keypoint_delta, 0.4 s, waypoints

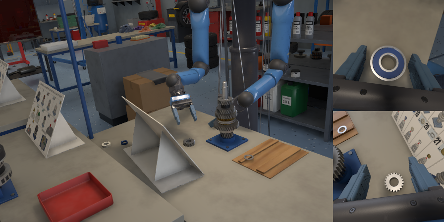R 32 565 1285, 20 64 -74, -97 0 -26, 71. L 186 674 1472, -63 64 44, 57 0 82, 77. Base. Camera 695, -4 37 93, 99 11 0

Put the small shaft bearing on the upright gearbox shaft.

R500500500 L501500500484501478516501523 B500500500
